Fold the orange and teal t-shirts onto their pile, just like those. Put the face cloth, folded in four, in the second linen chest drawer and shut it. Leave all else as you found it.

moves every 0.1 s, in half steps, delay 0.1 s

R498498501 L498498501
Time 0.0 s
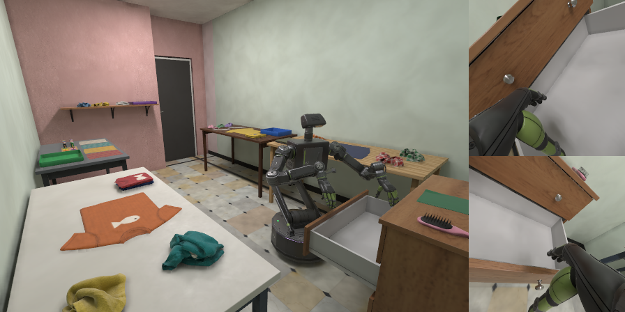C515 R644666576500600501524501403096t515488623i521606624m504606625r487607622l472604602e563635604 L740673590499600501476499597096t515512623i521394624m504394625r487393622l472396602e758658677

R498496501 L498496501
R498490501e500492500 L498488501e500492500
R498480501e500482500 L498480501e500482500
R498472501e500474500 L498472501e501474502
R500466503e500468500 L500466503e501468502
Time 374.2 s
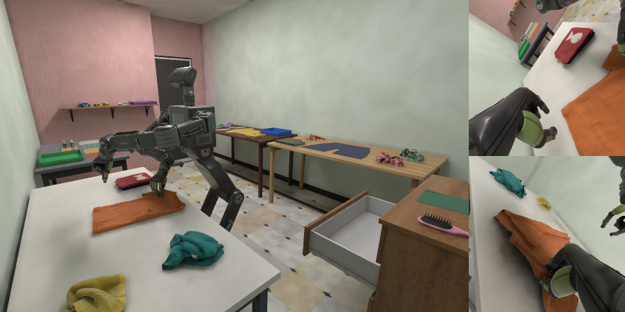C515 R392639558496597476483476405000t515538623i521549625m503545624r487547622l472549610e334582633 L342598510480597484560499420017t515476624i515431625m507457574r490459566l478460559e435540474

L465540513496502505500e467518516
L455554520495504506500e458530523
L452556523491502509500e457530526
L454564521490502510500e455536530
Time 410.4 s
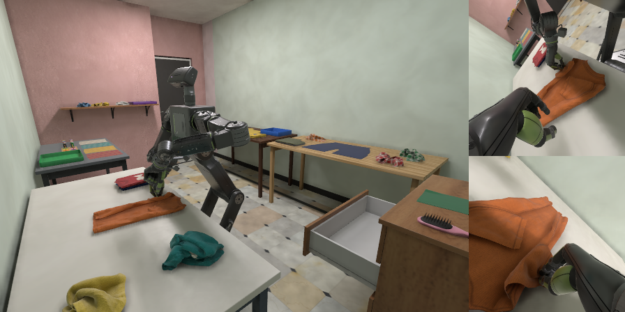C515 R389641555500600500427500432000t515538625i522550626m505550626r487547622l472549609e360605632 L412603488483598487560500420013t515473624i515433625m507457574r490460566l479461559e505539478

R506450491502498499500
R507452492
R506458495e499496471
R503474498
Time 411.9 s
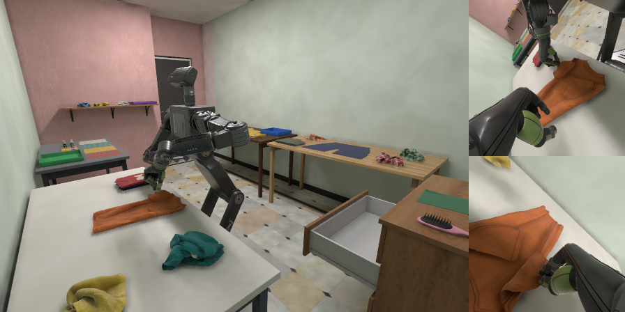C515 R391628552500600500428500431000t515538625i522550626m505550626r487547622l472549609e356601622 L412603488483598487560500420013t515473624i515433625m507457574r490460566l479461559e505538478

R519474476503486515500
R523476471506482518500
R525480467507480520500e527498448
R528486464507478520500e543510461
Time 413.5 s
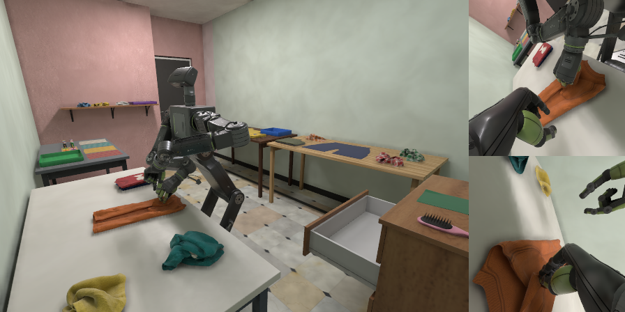C515 R408635525451587506461485409000t515539624i522550625m505549625r487547622l472549609e377597589 L412603488483598487560500420013t515473624i515433625m507457574r490460566l479461559e505539478

hold
Rt505539479
R501502502t504534483i497482491m500492495r500502500l500502500e501496494
R503506500t502516492i498496497m500502498r500508500l499508501e499492491
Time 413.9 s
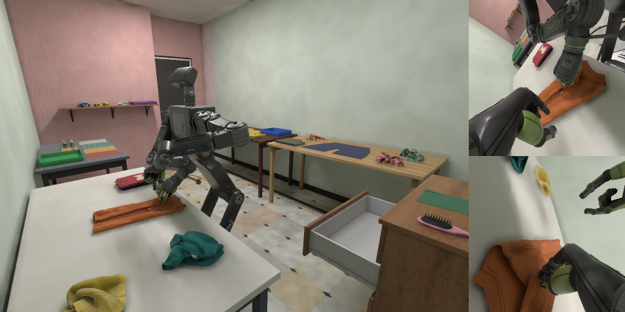C515 R408635526451587506461485409000t515539624i522550625m505549625r487547622l472549609e377597589 L412603488483598487560500420013t515473624i515433625m507457574r490460566l479461559e505539478

Rt500497499i499507499m500512500r500514500l499514501
Rt500490500i500514501m500512500l500515500
Rt501487501i500514500m500513501r500509500l501509499
Rt500491501i500509500m500507500r500505500l501505499
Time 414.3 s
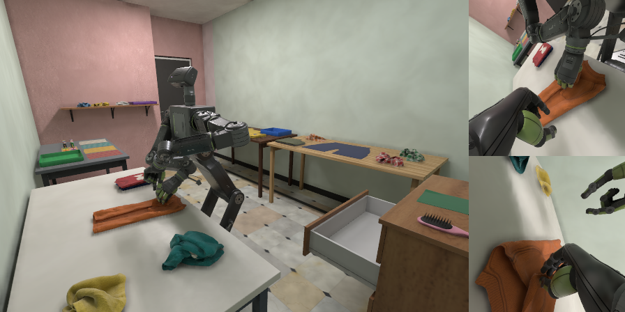C515 R408636525451587506461484409011t515534624i521560626m504561625r487561622l472564610e377596588 L412603488483598487560500420013t515473624i515433625m507457574r490460566l479461559e505539478

Rt500497500i500502499m500502500
Ri500499500r500502500
Rt500501500
hold
R500498500
R504498495499498496500
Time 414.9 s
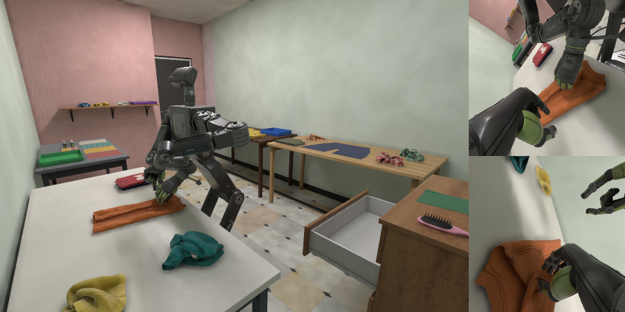C515 R408636525451587506461484409020t515529624i521564625m504564625r487565622l472567609e377596588 L412603488483598487560500420013t515473624i515433625m507457574r490460566l479461559e505539478

R507498490497496492500e505506506
R511496487495494489500e507510512
R511496487496494488500e507512512
R509498486496494488500e504510512
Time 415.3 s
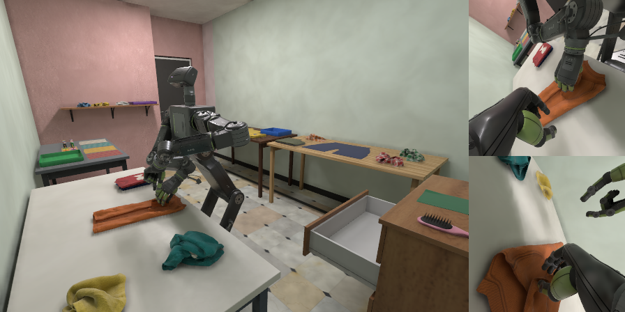C515 R410636522457590503463485408020t515529624i521564625m504564625r487565622l472567609e377597590 L412603488483598487560500420013t515473624i515433625m507457574r490460566l479461559e505538478

R509498486495492486500e502510513
R508496487494492485500e499510516
R506498491495492484500e499512518
R502496496495490484500e496514525
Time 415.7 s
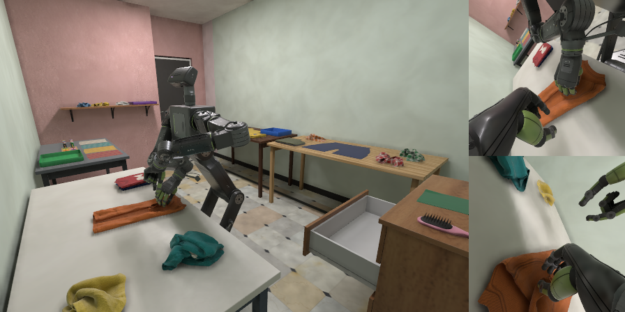C515 R412636519466594498466486407020t515529624i521564625m504564625r487565622l472567609e377599593 L412603488483598487560500420013t515473624i515433625m507457574r490460566l479461559e505539478

R500492500495490484500
R497482502496486481500
R497468502496482478500
R495456504498480477500
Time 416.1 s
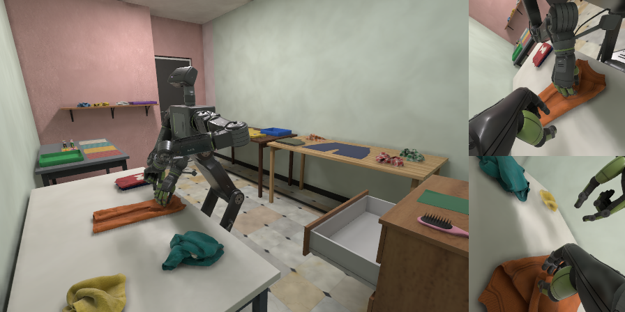C515 R412633518480598493473488404020t515529624i521564625m504564625r487565622l472567609e374601598 L412603488483598487560500420013t515473624i515433625m507457574r490460566l479461559e505538478

R497452502498478477500
R497456502498476484500
R496462505499474491500
R494468512501472502500
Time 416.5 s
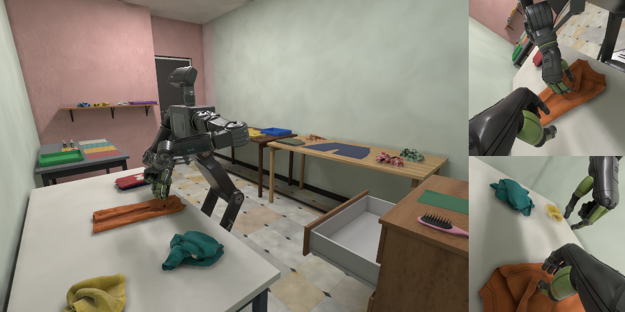C515 R412624518495599490489489401020t515529624i521564625m504564625r487565622l472567609e366599601 L412603488483598487560500420013t515473624i515433625m507457574r490460566l479461559e505538478

R491472521501468509500
R485474531502466513500
R481476539501468514500e448468511
R477478544501468512500
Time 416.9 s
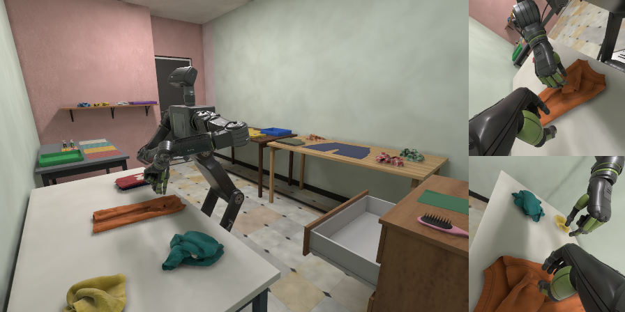C515 R410619523491599489513490401020t515529624i521564625m504564625r487565622l472567609e357595602 L412603488483598487560500420013t515473624i515433625m507457574r490460566l479461559e505538478

R475480548501470512500
R473482552501472512500e458480533
R473484554501474512500e462484540
R473486552503476510500e463480542
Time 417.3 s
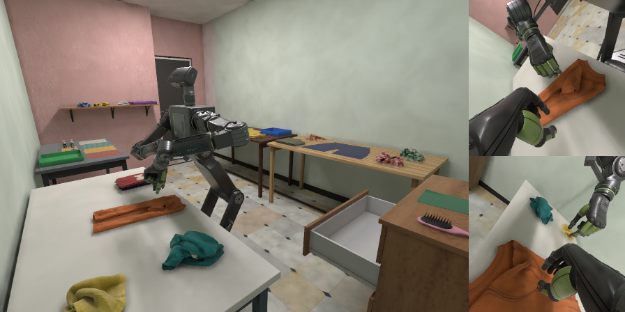C515 R404615533485598487535493407020t515529624i521564625m504564625r487565622l472567609e346589608 L412603488483598487560500420013t515473624i515433625m507457574r490460566l479461559e505539478

R473488552503476510500e461472541
R474492549501478509500
R477494544500482507500
R487496527501490504500
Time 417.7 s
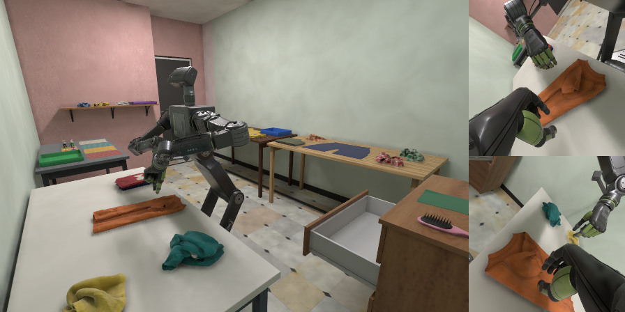C515 R398613543480597484551497414020t515529624i521564625m504564625r487565622l472567609e338584618 L412603488483598487560500420013t515473624i515433625m507457574r490460566l479461559e505538478

R497498510
hold
R498498501500500500500
R500498503
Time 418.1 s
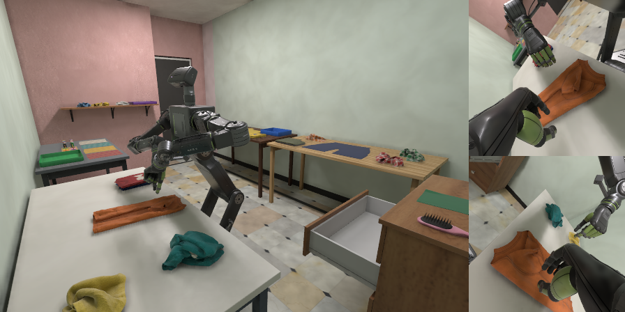C515 R397613545480597484554498416020t515529624i521564625m504564625r487565622l472567609e336582621 L412603488483598487560500420013t515473624i515433625m507457574r490460566l479461559e505538479

B500501500
B497508500
B492520500
B487533500
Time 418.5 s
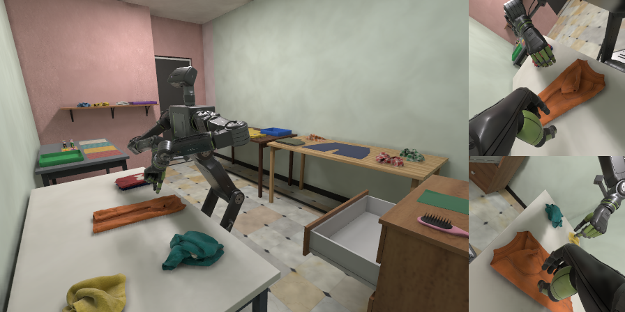C515 R398613545480597484554497416020t515529624i521564625m504564625r487565622l472567609e337582620 L413602488484598487560499420013t515473624i515433625m507457574r490460566l479461559e506538478

B484542499
B482546499
B483545499
B486537500
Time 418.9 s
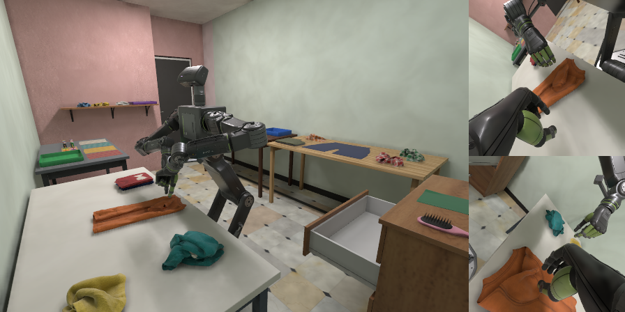C515 R416613534479597484554498416020t515529624i521564625m504564625r487565622l472567609e352582611 L431603477483598487560500420013t515473624i515433625m507457574r490460566l479461559e521538469

B490526500
B495512500
hold
hold
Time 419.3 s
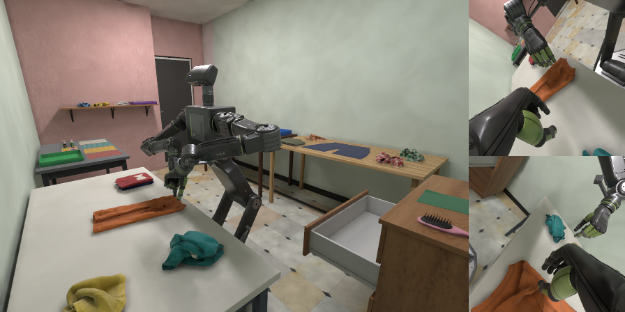C515 R424612529479597484553498415020t515529624i521564625m504564625r487565622l472567609e363582606 L440603471483598487560500420013t515473624i515433625m507457574r490460566l479461559e531539461

hold
hold
hold
hold
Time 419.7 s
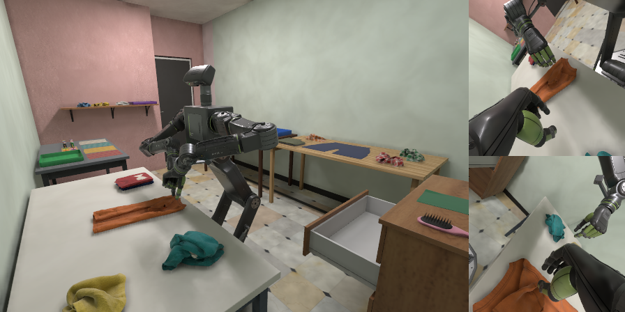C515 R423613529480597484553497416020t515529624i521564625m504564625r487565622l472567609e362582605 L438603472483598487560500420013t515473624i515433625m507457574r490460566l479461559e531538462

hold
hold
R489502515498500501500t500498500i500502500m500502500r500502500l500502500 L490506530497500502500t500499500
R481506524498500504500 L483516552495502504500
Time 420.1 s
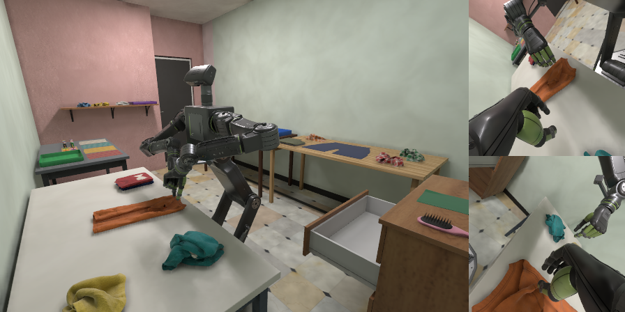C515 R423613529480597484553497416020t515529624i521564625m504564625r487565622l472567609e363582605 L439603472483598487560500420013t515473624i515433625m507457574r490460566l479461559e531538462

R475508530496500505500 L480520567496502505500
R472508533495500506500 L479522573495502506500
R470510534495500506500 L475524575493502508500
R470514534495500506500 L475526578493502508500
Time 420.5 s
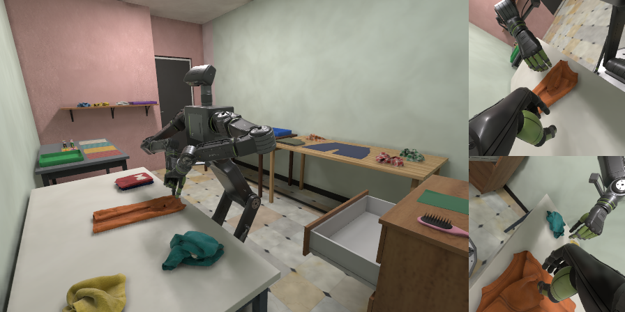C515 R418615535476595481554497416024t515527624i521566625m504566625r487567622l472569609e361581614 L434608486479596483559499419012t515473624i515433625m507457574r490460566l479461559e528541460

R472516533495500506500 L475528575493502508500
R472516533495500506500 L475528575491504509500
R474518532496500508500 L478528571491504509500
R475520530496500508500 L479530563493502510500
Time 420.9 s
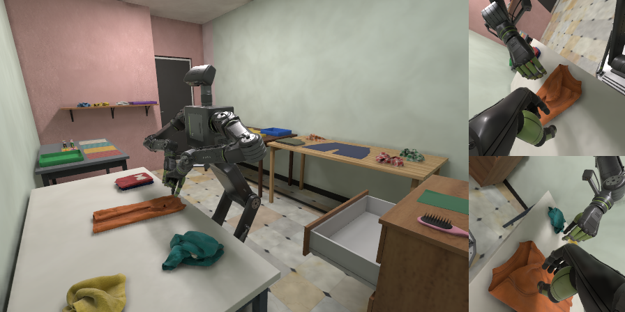C515 R411618542471593478554496416024t515527624i521566625m504566625r487567622l472569609e360579627 L428614502474594479557498418012t515473624i515433625m507457574r490460566l479461559e519548457

R481520524495500506500 L482532553491502511500
R484520519495500506500 L486530545491502511500
R488522514495500506500 L489530535493502508500
R490524510495500506500 L492530526495502506500e478532507
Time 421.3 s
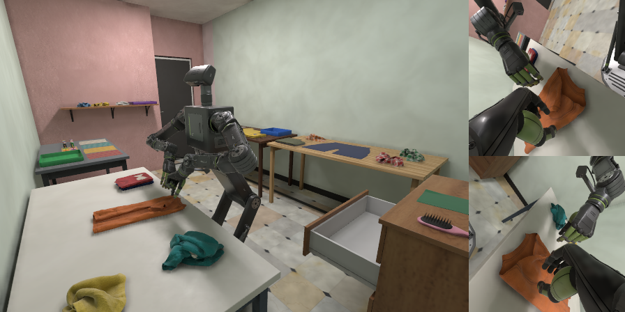C515 R407623546466591474554496416024t515527624i521566625m504566625r487567622l472569609e361578637 L425621513467591474556497417012t515473624i515433625m507457574r490460566l479461559e510559457

R493524508496500505500 L494530519495502506500
R495524506496500505500 L495528516495502504500
R496522505496500505500 L495526514495502504500
R496522505498500504500 L497526512
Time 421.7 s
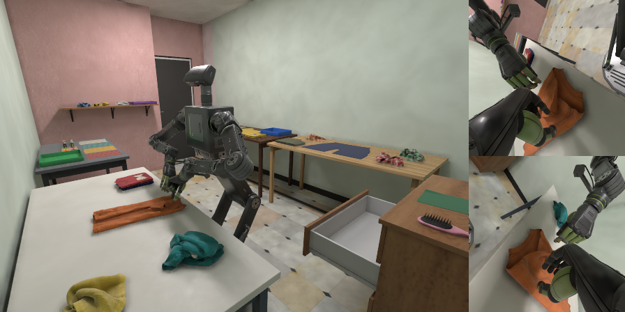C515 R405628547463588472554495416024t515527624i521566625m504566625r487567622l472569609e363579641 L423628517463589472555496416012t515473624i515433625m507457574r490460566l479461559e506566459

R498522504498498504500 L499524508498500504500
R498522504 L500520507498500504500
R500520503497500502500 L499518506497500502500
R501516502 L500516503
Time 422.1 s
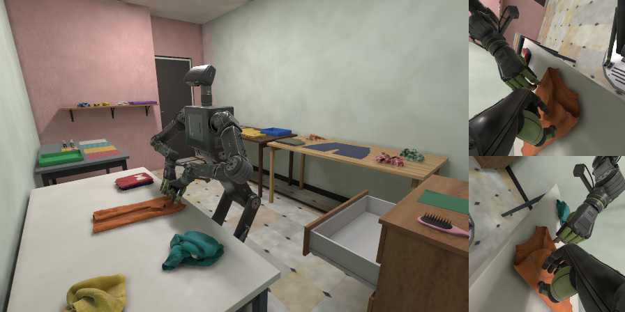C515 R404633548461587470555496416024t515527624i521566625m504566625r487567622l472569609e365580643 L422633518461587470555496416012t515473624i515433625m507457574r490460566l479461559e506571461

R500508500 L501508502498500501500
hold
R501498502 L501498502
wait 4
L500500500
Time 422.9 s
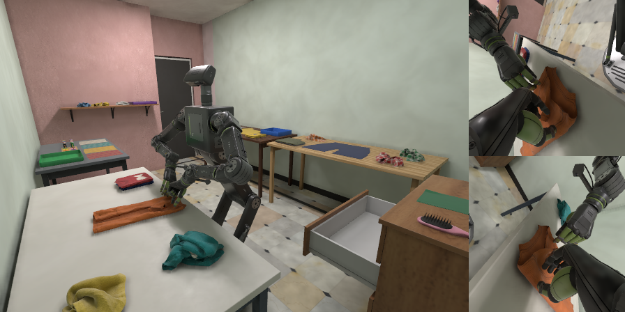C515 R404635548461587469554495416024t515527624i521566625m504566625r487567622l472569609e366581644 L422635519461587469555495416012t515473624i515433625m507457574r490460566l479461559e506572462

hold
hold
hold
R503506500 L502506499
R507520500 L503520498
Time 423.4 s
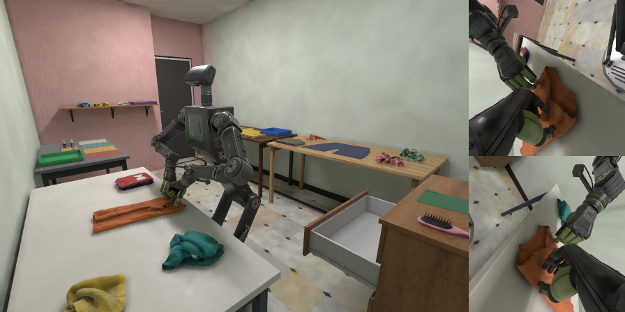C515 R404635548461587469554495416024t515527624i521566625m504566625r487567622l472569609e366581644 L422635518461587469555495416012t515473624i515433625m507457574r490460566l479461559e505572462

R510532500 L505532496
R510534500 L503534498
R508528501 L502526496
R506516501 L502516499
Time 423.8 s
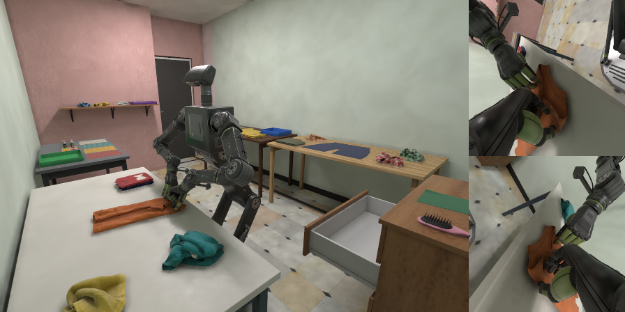C515 R406641548461587469554495416024t515527624i521566625m504566625r487567622l472569609e369584644 L423641518461587469555495416012t515473624i515433625m507457574r490460566l479461559e506574463

L502510499
R501510504i502504501 L502506499
R501506504
Ri502505501
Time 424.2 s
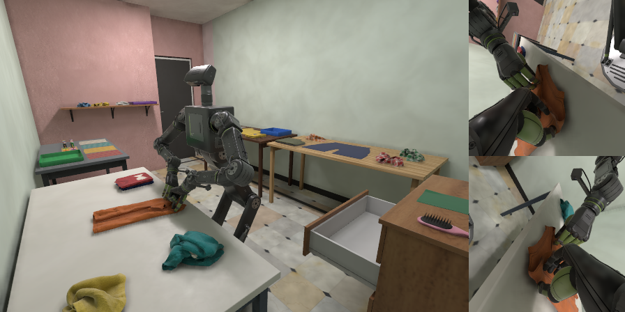C515 R406642547461586468554494416023t515527624i520564624m504566625r487567622l472569609e370585644 L422643518460586470554496416012t515473624i515434625m507457574r490460566l479461559e507575463

R501506504i502505502
Ri502505502
Ri502505502 Li500499501
R500506503 L502504496
Lt501500500
Ri502505501
Li500498500
R501506502t500504500i500496500m500496500r500495500l500495500 Lt500495500i501505500
L500506500
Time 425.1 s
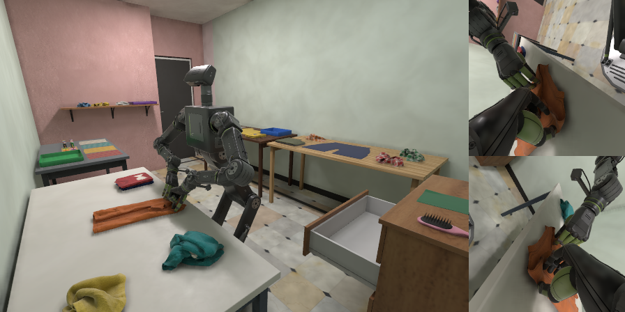C515 R406641548461586468554494416023t515527624i521566625m504566625r487567622l472569609e369585644 L423642518460586470554496416012t515473624i515434625m507457574r490460566l479461559e507575463

R503504500t500504500i500495500m500496500r500494500l500495500
Rt500504500i500495500m500496500r500494500l500495500 L502504499t500496500i501506500
R500506500i500494500m500496500r500494500l500495500 L502504499t500496500i501506500
R500506500t500504500i501494500m500496500r500494500l501495500 L500506500t500495500i501507500
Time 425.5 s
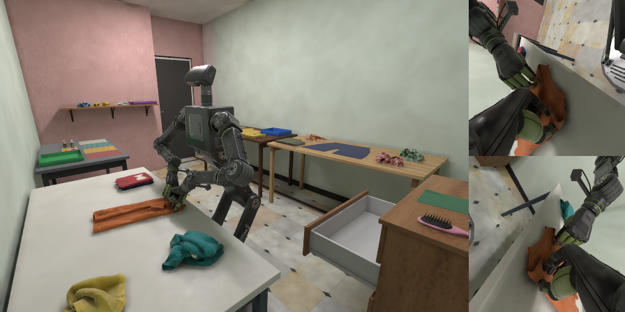C515 R407641547461587469554494416014t515532624i520562626m504561625r487560622l472562609e370585644 L422642518460586470554496416006t515468624i515438626m507457574r490460566l479461559e506575464

R500506500t500504500i501493499m500495500r500494500l501495500 Lt500495500i501508499
Rt500504500i501498499m500495500r500494500l500495500 L500506497t500495500i501509499
R498506501t500505500m500495500r500494500l500495500 L500506500t501494500i502509499
Rt501505500m500495500r500495500l500495500 Lt501494500i501503499
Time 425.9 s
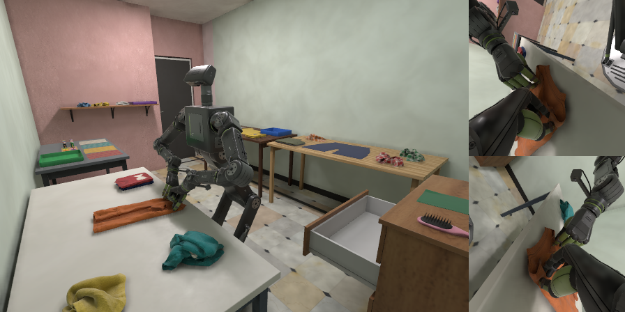C515 R407641546461586468555494416005t514536624i521557626m504555625r487552622l472556609e370586643 L422642519460586470554496416000t514464625i516443627m507457574r490460566l479461559e506575464

R500504503t501505500m500495500l500495500 Lt501493500
R500506503t501506500m500495500 Lt501491499
Rt500507499m500494499 Lt501493499i500504499
Rt500507499i500501500m500495499 L502504499t502483493i503519493m500500499r500500499l500500499
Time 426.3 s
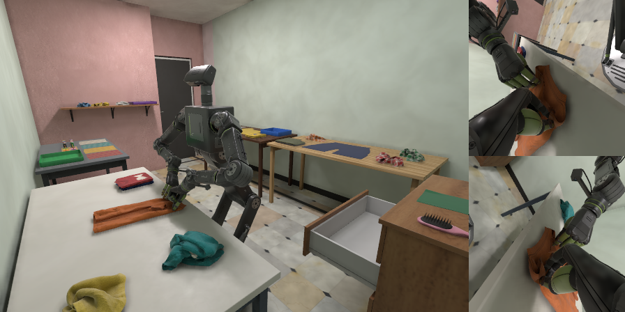C515 R407641546461587469555494416001t515538625i521557625m504551626r487548622l472550609e370586643 L422642519460586469554496416000t514460626i516443626m507457574r490460566l479461559e506576464

R500504503t502518494i500493498m500494497 Lt504470485i506532485m500500497r500500497l500500497
Rt504532485i499486494m501491494 Lt506457477i509543475l501500497
Rt506541476i499479491m502488492 Lm500500497r500500497
Lm500500497r500500497l501499498
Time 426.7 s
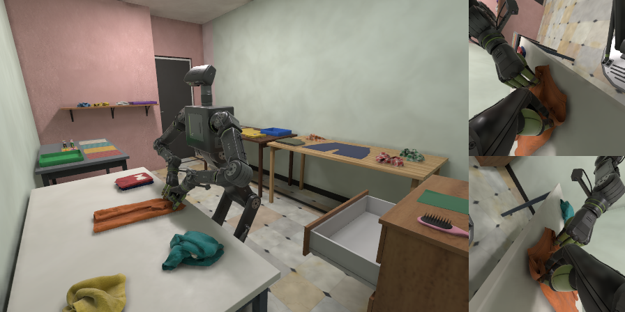C515 R407641546461587469555494416000t515541625i521557625m503549626r487547622l472549609e370586643 L422642519460586469554496416000t514459625i516445626m507457572r490460564l478461557e505576464

R498504501501500502500t505537478m502490494 Lm500500497l501499498
Lm500500497r500500497l500500498
Lm500500497r500500497l500500498
Lm500500497l500500498
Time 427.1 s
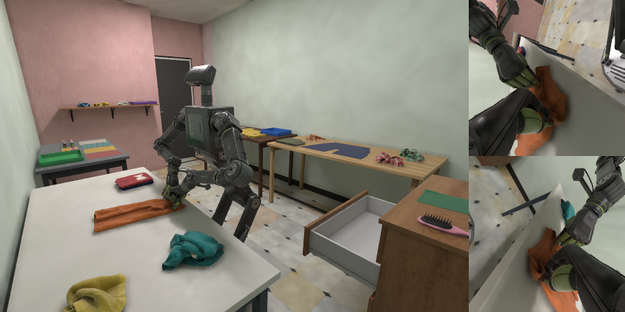C515 R407642546460586469555495416000t516544624i517558625m505549626r487547622l472549609e370586642 L422642519460586469555496416000t514458625i516444627m507457568r490460561l479460554e505576464

Lm500500497r500499497l500499498
R500492503503500498500 L500494500502500496500m500499498
R498476501506502495500m499488493 L500476500505502494500m500499498l500499499
R497462500508502494500 L497460500508502494500m500499499r499499499l500499499
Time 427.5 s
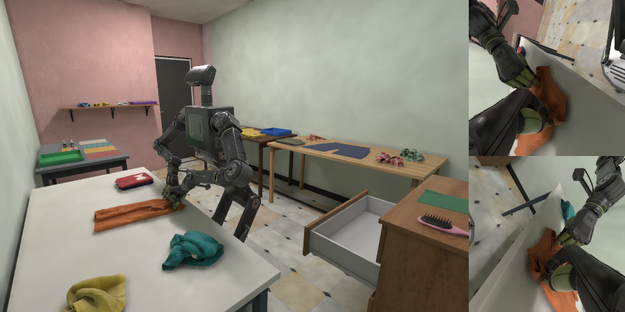C515 R407641547461587470555495416000t517544624i518558625m506549626r487547622l472549609e369586642 L422642519461587470555495416000t514458625i516444627m507456564r491459557l479459552e505575463

R498452497508500494500 L497452500509500491500i509543474
R499448498510500493500 L498446501509500491500r499499499
R499444498510502490500 L498442501510502490500r500499499
R499440498512502489500 L499440498512502489500
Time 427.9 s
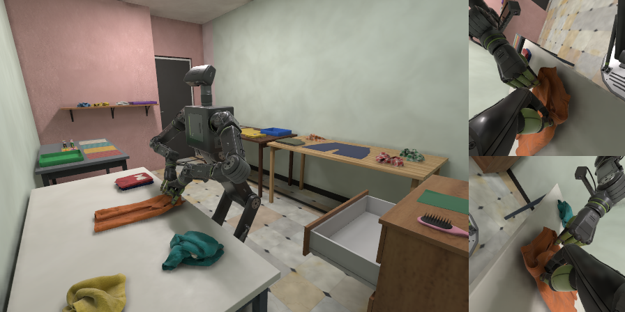C515 R407632546465590476554498416000t516544624i517559625m505549626r487547622l472549609e365582639 L421632519466591476554498416000t514457625i516444627m507455563r490458556l478458551e503569460

R498438497512500489500 L499438498511500487500
R496436495512500486500 L496436498511500485500r500499500
R495434496513500483500e466452473 L493434498511500482500
R492436496513500481500e468446476 L492436496513500481500
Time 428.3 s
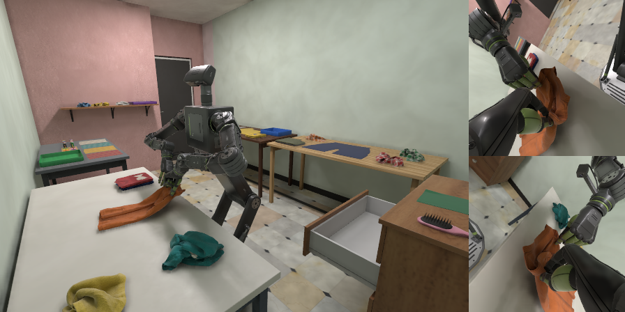C515 R406619546473595484553501415000t516544624i517559625m505549626r487547622l472549609e358575633 L421619518474595484553500415000t514457625i516444627m507455563r490457556l478458551e500560456

R491436494512500479500 L492436496513500481500
R490438493510502480500 L491438494511500482500
R490442493511502482500 L489442495511500482500
R490446493513500483500 L491446494511500482500
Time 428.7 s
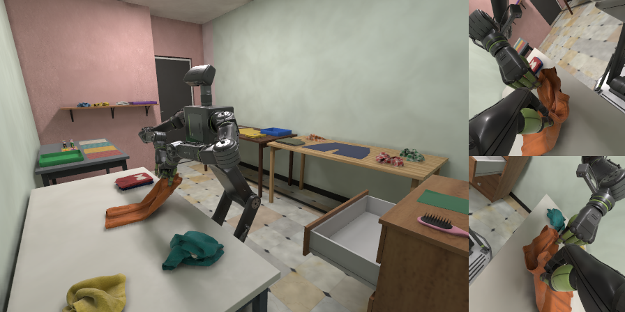C515 R404606544487599493553501415000t516544624i517559625m505549626r487547622l472549609e353564629 L419606517488599492553500415000t514457625i516444627m507455563r490457556l478458551e495551453

R490448493511500485500 L491450494510500483500
R491454494507500485500 L492456496508500487500e476474498
R492458496508500487500 L493460498506500488500
R496472498506500491500 L496472498506500491500
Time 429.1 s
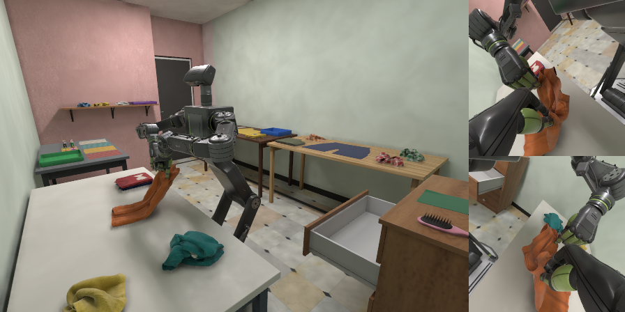C515 R402595543499600500553501415000t516544624i517559625m505549625r487547622l472549609e350558626 L417595516500600500553500415000t514457625i516444627m507455563r490457556l478458551e490546452

R500488500
hold
hold
hold
hold
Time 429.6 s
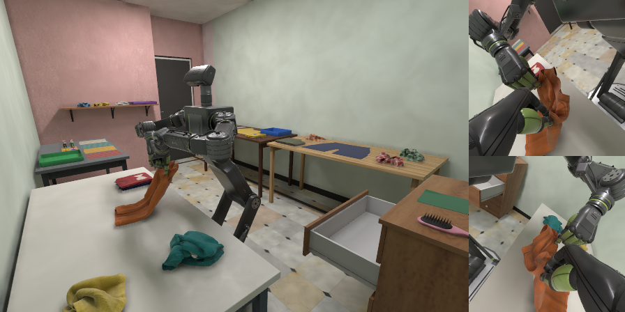C515 R402592543503600503553501415000t516544624i517559625m505549625r487547622l472549609e349556626 L416592515504600502553500415000t514457625i516444627m507455563r490457556l478458551e488544452

R501500502
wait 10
R498514501502500496500 L500512503502500496500
R494528502504500492500 L495528504504500492500
R490538503506500491500 L492536503506500491500
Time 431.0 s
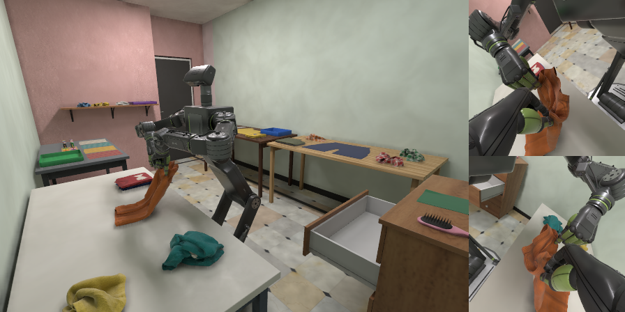C515 R402593543504600503553501415000t516544624i517559625m505549625r487547622l472549609e350557626 L416593515505600503553500415000t514457625i516444627m507455563r490457556l478458551e488545452

R486540501506500488500 L490540503507500490500
R483542497507500485500 L486542501508500487500
R476542495510500483500 L480540497509500486500
R465538486513500481500 L469536488511500482500
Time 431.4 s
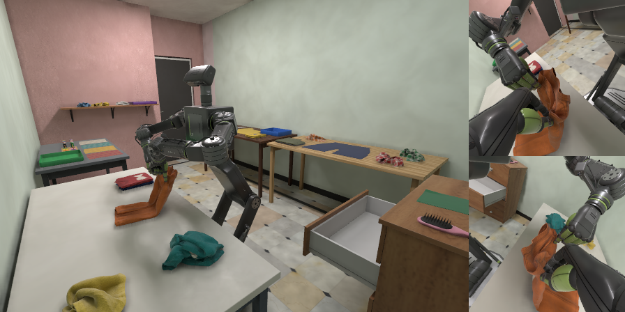C515 R399602542513599508553500415000t516544624i517559625m505549625r487547622l472549609e351561628 L414602516513599508553500415000t514457625i516444627m507455563r490457556l478458551e483550453

R453534477513500478500 L457534479513500478500
R448528473510500480500 L451528474513500481500
R451522474508500484500 L455522476511500485500
R472510486507500492500 L473510487506500491500
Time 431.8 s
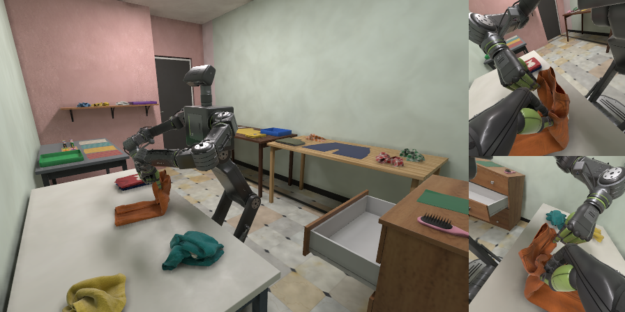C515 R390610538528595517553499415000t516544624i517559625m505548625r487547622l472549609e352565624 L406610512528595517553500415000t514457625i516444627m507455563r490457556l478458551e473556456

L493502498
hold
hold
hold
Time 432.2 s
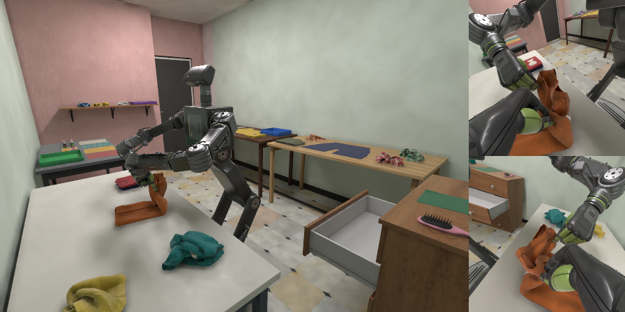C515 R386611536531593520554500416000t516544624i517559625m505548625r487547622l472549609e352566621 L403611510532593520553500415000t514457625i516444627m507455563r490457556l478458551e469557458

hold
R499498498
L500498500
hold
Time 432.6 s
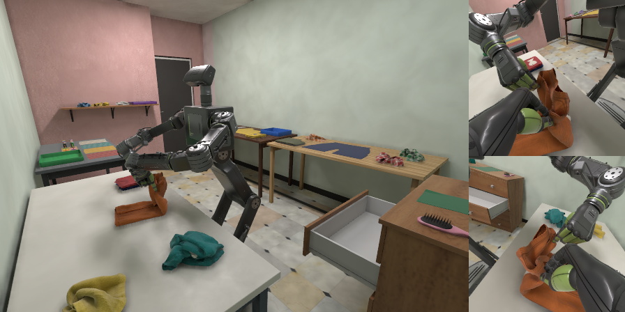C515 R386612536531593520553500416000t516544624i517559625m505548625r487547622l472549609e352566621 L403611510531593520553500415000t514457625i516444627m507455563r490457556l478458551e469557458

L503498500
hold
hold
R500498500
B504500500
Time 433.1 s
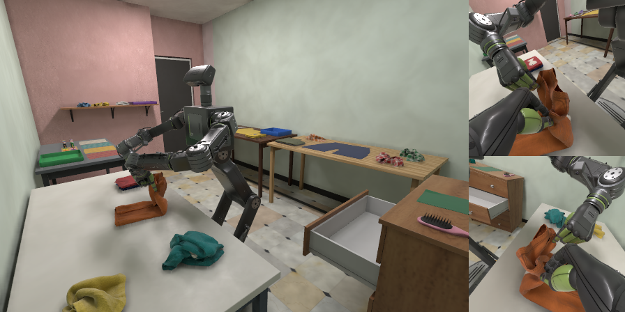C515 R386611536531593520553500416000t516544624i517559625m505548625r487547622l472549609e352566621 L402611510531593520553500415000t514457625i516444627m507455563r490457556l478458551e469557458

B513499500
B526498500
B534498501
R495502496500500497500 B536498501
